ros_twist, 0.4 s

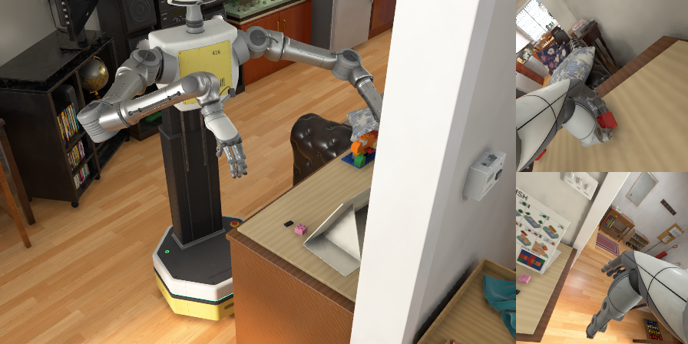R 660 -199 357, 0 0 -100, 100 0 0, 104, tips 9 -10 133, 25 112 135, 7 113 135, -11 113 131. L 603 684 35, 1 -6 -100, 23 -97 6, 28, tips 15 -27 134, 26 -71 136, 7 -71 135, -11 -43 71. Base. Camera 1773 -791 1187, -70 43 -57, 53 85 -2

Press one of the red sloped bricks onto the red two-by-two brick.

right_twist: {linear: {x: 0.000, y: 0.000, z: 0.000}, angular: {x: 0.00, y: 0.00, z: 0.00}}
right_gripper: {position: 0.104}
right_thumb: {thumb_x: 0.000, thumb_y: 0.000, thumb_z: 0.000}
right_index: {index_x: 0.000, index_y: 0.000, index_z: 0.000}
right_middle: {middle_x: 0.000, middle_y: 0.000, middle_z: 0.000}
right_ring: {ring_x: 0.000, ring_y: 0.000, ring_z: 0.000}
left_twist: {linear: {x: -0.029, y: -0.020, z: 0.110}, angular: {x: 0.00, y: 0.00, z: -0.34}}
left_gripper: {position: 0.011}
left_thumb: {thumb_x: 0.007, thumb_y: -0.056, thumb_z: -0.026}
left_index: {index_x: -0.003, index_y: 0.030, index_z: -0.012}
left_middle: {middle_x: -0.002, middle_y: 0.030, middle_z: -0.015}
left_ring: {ring_x: 0.000, ring_y: 0.000, ring_z: -0.011}
cmd_vel: {linear: {x: 0.000, y: 0.000}, angular: {z: 0.000}}
